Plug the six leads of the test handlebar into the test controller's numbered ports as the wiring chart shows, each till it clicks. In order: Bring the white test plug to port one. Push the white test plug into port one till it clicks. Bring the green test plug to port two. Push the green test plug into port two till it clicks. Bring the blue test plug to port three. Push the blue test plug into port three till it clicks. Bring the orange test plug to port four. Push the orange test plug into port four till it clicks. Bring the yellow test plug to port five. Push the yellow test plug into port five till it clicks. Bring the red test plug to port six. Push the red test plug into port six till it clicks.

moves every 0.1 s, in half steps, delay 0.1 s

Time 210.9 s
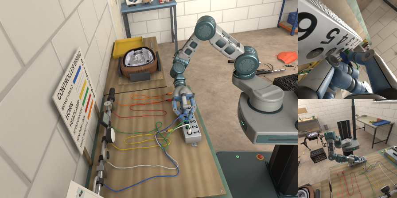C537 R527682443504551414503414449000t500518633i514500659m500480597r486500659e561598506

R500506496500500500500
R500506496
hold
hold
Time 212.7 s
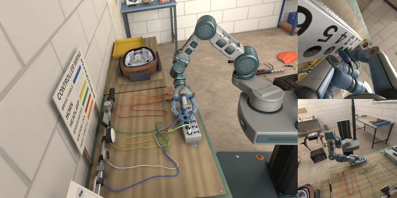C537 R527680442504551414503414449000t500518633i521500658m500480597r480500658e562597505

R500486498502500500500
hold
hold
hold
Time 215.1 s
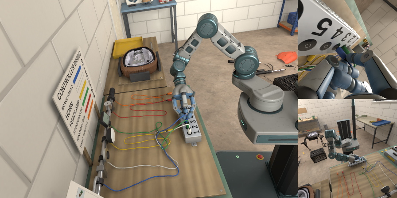C537 R528679441504552415503415448000t500518633i510500658m500480597r490500658e563595504

R500520502i495500497r505500497
R498518502i492500495r507500495
Ri490500494r508500495
Ri487500493r511500494
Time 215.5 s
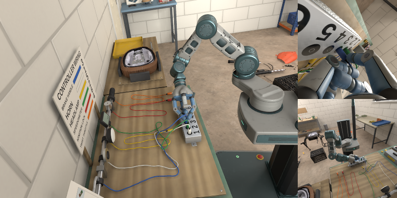C537 R528680442504552415503414448000t500518633i510500657m500480597r489500657e562596504

Rr513500493
hold
hold
Ri506500500r494500500
hold
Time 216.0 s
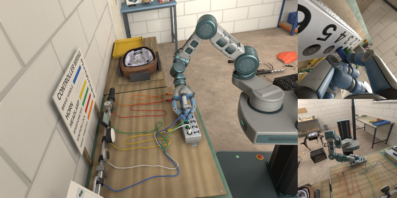C537 R528681442504552415503415448000t500518633i511500657m500480597r489500657e562596504

Ri506500500r494500500
Ri506500500r494500500
Ri506500500r493500500
Rr497500500
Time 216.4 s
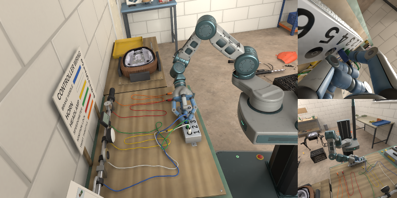C537 R527682442504553415503415447000t500518633i519500657m500480597r481500657e562597504

Ri502500500
Ri499500500
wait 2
R500498506
R499492512
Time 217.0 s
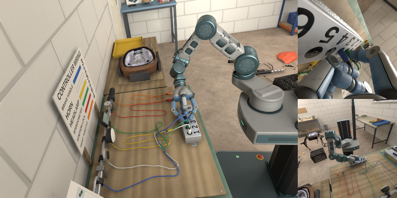C537 R527682442504553415503415447000t500518633i520500657m500480597r480500657e562597504

R499484522502502498500
R498476532504506496500
R495464538509514493500
R493454542515524487500
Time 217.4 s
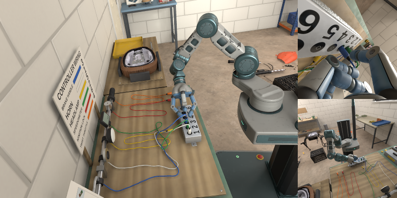C537 R527678447502554416499416446000t500518633i520500657m500480597r480500657e567593506

R487456551519534483500
R482466565523540480500
R477482579526542478500
R474492586526542478500
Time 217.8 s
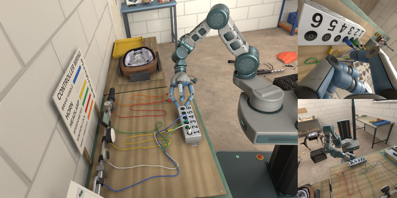C537 R524670460490567426474427437000t500518633i520500657m500480597r480500657e580583505

R472496590526542478500
R470498592526542478500
R470498590526542478500
R470498590526544478500
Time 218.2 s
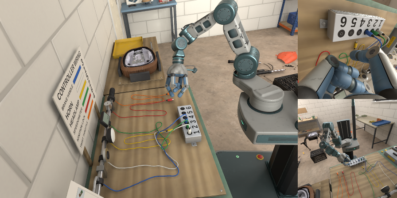C537 R518670480482581444443445439000t500518633i520500657m500480597r480500657e585581504

R470498590528544476500
R468498590528542476500e490502497
R466498590528542478500
R468502588528544478500
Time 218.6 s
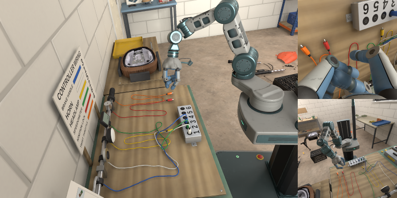C537 R512669499483592466418467453000t500518633i520500657m500480597r480500657e583581504

R471514574528544478500
R474526556528542478500
R484542535526540478500
R491554513523536480500
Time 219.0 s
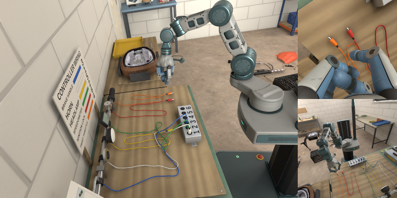C537 R507672514489598485404486474000t500518633i520500657m500480597r480500657e577582502

R494550502519526485500
R496534498515518491500
R498518498508508495500
hold
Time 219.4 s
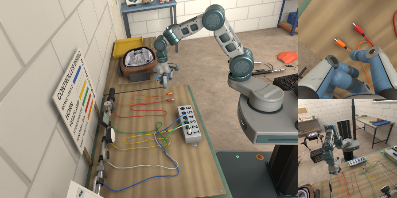C537 R506681516499600499400499495000t500518633i520500657m500480597r480500657e568585498

R500502498
hold
hold
R504508500500498500500
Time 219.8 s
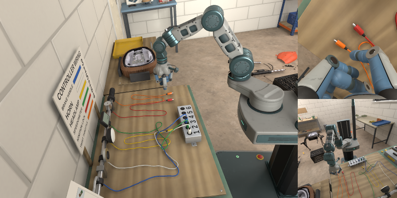C537 R506682516500600500400500495000t500518633i520500657m500480597r480500657e568585498

R508518501500494500500
R514530501500490500500
R518538501500486500500
R520540501500486500500
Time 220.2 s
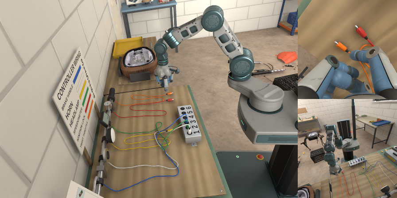C537 R508687516500600500401500490000t500518633i520500657m500480597r480500657e568585499

R516536501502488500500
R512530503
R508522501500496500500
R504514500
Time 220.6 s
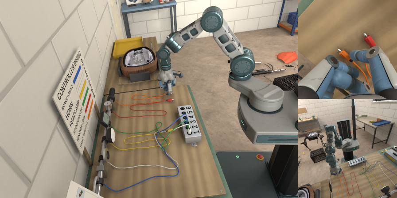C537 R511694517500600500401501483000t500518633i520500657m500480597r480500657e567587499

R502508500
hold
hold
hold
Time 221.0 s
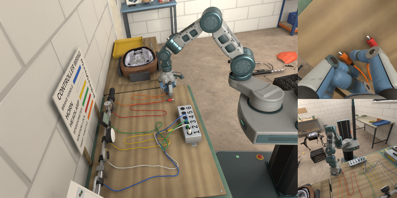C537 R512695517500600500402500482000t500518633i520500657m500480597r480500657e567587500

Ri494500500r506500500
hold
Ri494500500r506500500
Ri495500500r505500500
Ri495500500r506500500
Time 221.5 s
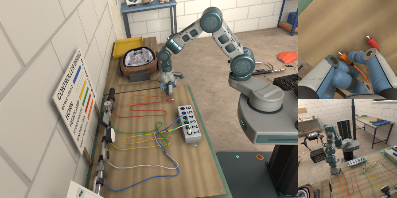C537 R512695517500600500402500482000t500518633i515500658m500480597r485500657e567587500

Ri494500500r506500500
Ri494500500r506500500
Ri492500498r508500498
Ri490500496r510500496
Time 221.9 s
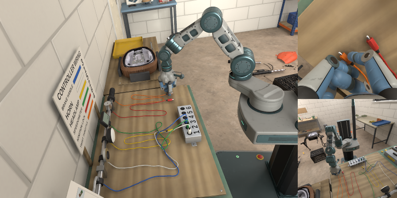C537 R512695517500600500402500482000t500518633i513500660m500480597r486500660e567587500

Ri490500495r511500494
hold
hold
R500502500
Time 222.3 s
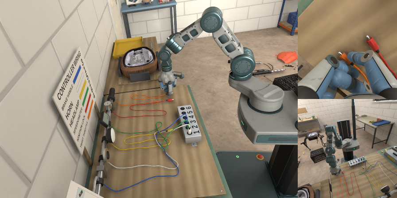C537 R512695517500600500402500482000t500518633i513500659m500480597r486500659e567587500

R500496500
R500488500
R500478500
R500472500
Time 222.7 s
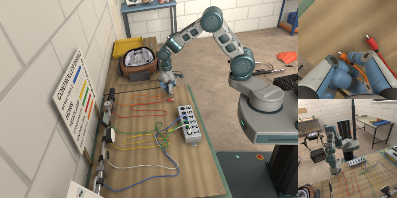C537 R512693517500600500402500482000t500518633i513500659m500480597r486500659e567586499

R500474500
R500484500
hold
hold
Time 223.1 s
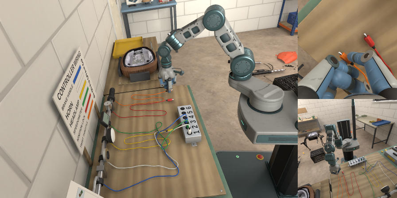C537 R512689517500600500402500482000t500518633i513500659m500480597r486500659e570585499

hold
R502490500500498500500
R506476498500494500500
R512456499500486500500
R514444495500480500500
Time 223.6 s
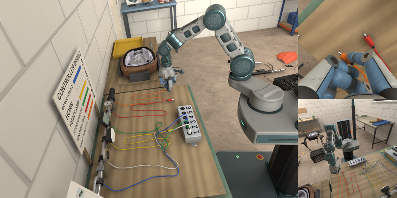C537 R513686516500600500402500479000t500518633i513500659m500480597r486500659e573583498

R517446479500478500500
R519456459500478500500
R519474433500476500500
R518488411500476500500
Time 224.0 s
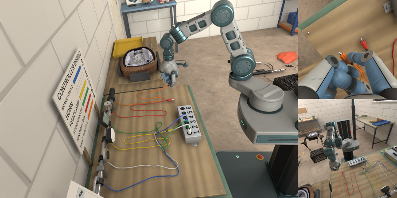C537 R516675510499600501407500464000t500518633i513500659m500480597r486500659e580578494

R517498397500476498500
R519502397498476498500e518494473
R531504404498476498500e525494480
R544506417498476500500
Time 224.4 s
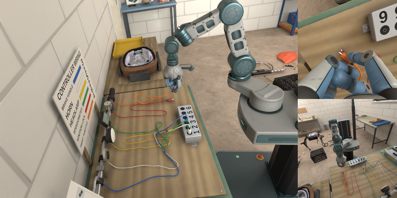C537 R519675492500600501414500449000t500518633i513500659m500480597r486500659e584577488

R557510430498476500500
R562514442500476500500
R557520460500478498500
R544526473498480498500
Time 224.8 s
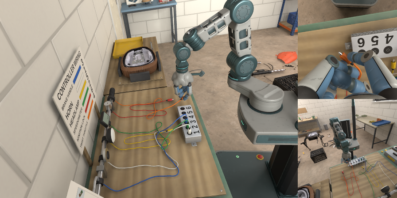C537 R532677475499600501425500434000t500518633i513500659m500480597r486500659e593574485

R525526486498484498500
R512520497498490500500
R504512500500494500500
R500504500500498500500
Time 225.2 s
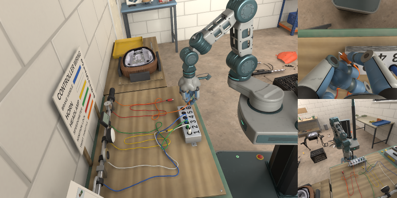C537 R537682473500600500432500427000t500518633i513500659m500480597r486500659e594574485

hold
hold
hold
R500504502
R500508502
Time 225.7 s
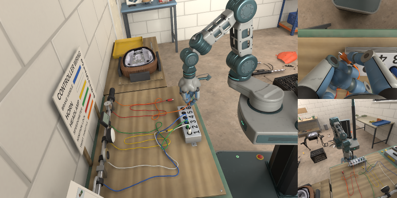C537 R536682473500600500433500426000t500518633i513500659m500480597r486500659e593575485

R498512500504500494500
R498510498511500489500
R496506496519500483500
R496502496525500480500
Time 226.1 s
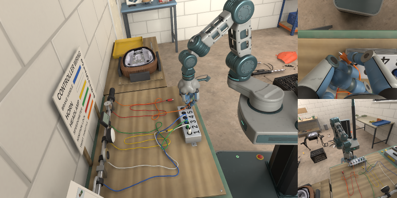C537 R536684473505600505433508426000t500518633i513500659m500480597r486500659e587575482

R496504496530500476500
R496504496530500474500
R496504496530500474500
R496504496528500476500
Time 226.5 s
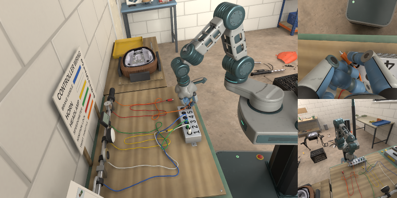C537 R536684472523594524436533430000t500518633i513500659m500480597r487500659e573579472

R496506496526500478500
R498508498523500482500
R498512498515500489500
R500514500i498500498r502500499
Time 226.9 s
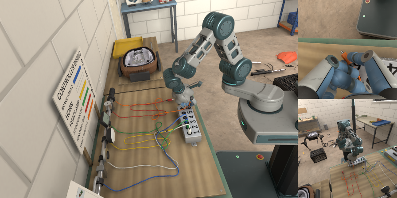C537 R536685472536585539443553438000t500518633i513500659m500480597r487500659e562583462

R500516502i500500498r503500497
R500516500i501500499r505500497
Ri498500497r508500495
R500508500i495500497r512500494
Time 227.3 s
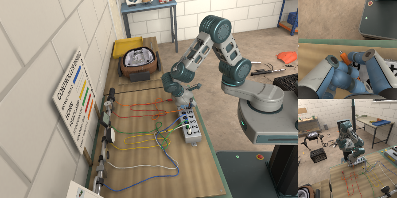C537 R536686472537584540443555438000t500518633i514500658m500480597r484500659e561584461

Ri493500497r513500494
Ri492500499r512500495
Ri494500500r511500496
R500502500
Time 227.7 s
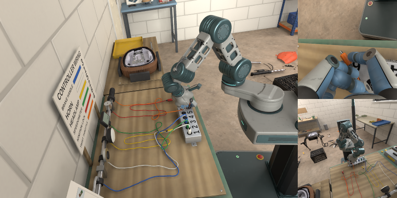C537 R536686472537584540443554438000t500518633i514500658m500480597r485500658e561584461

R500498502i493500499
R500496502i492500498r512500495
Ri489500496r514500493
R500498500i487500494r514500493
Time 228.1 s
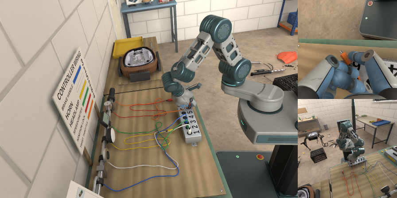C537 R536685472537584540443554438000t500518633i516500661m500480597r486500659e562583461

Ri489500494
Ri490500495
Ri488500494r514500493
Ri485500493
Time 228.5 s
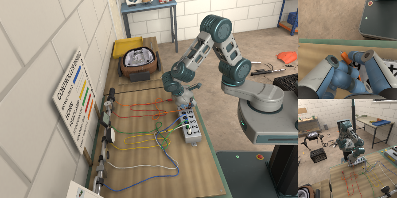C537 R536685472537584540443554438000t500518633i516500661m500480597r487500658e562583461

Rr514500492
hold
hold
hold
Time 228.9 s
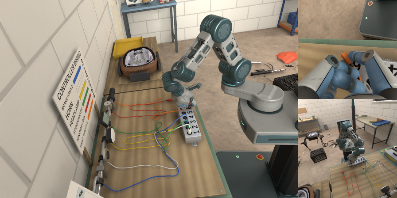C537 R536685472537584540443554438000t500518633i516500660m500480597r487500658e562583461

hold
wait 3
R500496500
R500492500
R500484500494498502500
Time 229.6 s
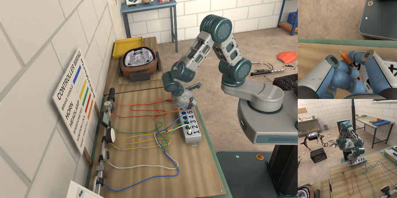C537 R536685472537584540443554438000t500518633i516500660m500480597r487500658e562583462

R498474502488494505500
R498466504475490508500
R496462504463486512500
R494460506455482515500
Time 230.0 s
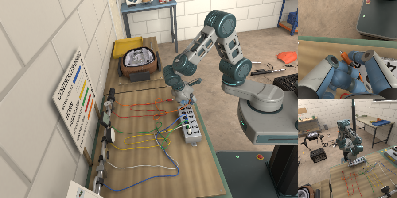C537 R535679472531590531445543429000t500518633i516500660m500480597r487500658e572578471

R492462503453482517500
R492470495451482517500
R489480487449480517500
R487488479449480517500
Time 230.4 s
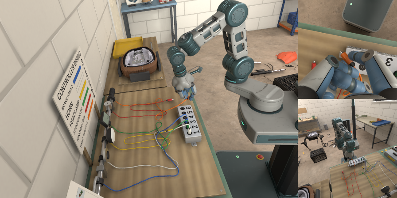C537 R533673471516599502452510413000t500518633i516500660m500480597r488500658e586575483

R486494473449482517500
R486498469449482517500
R484500469447480516500
R484502469447480516500
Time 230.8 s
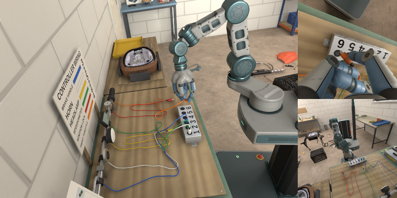C537 R530671464506595469466473410000t500518633i516500660m500480597r488500658e586576489

R486506471447480516500
R490512473447482516500
R494516476447482516500
R495522480449482519500
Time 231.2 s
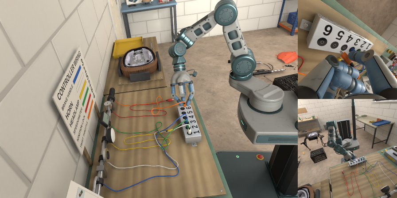C537 R527672457503578438484439422000t500518633i516500660m500480597r488500658e576582499

R497528482453484517500
R501528484461486513500e446566550
R501526486471490510500e457558537
R503518490484494505500
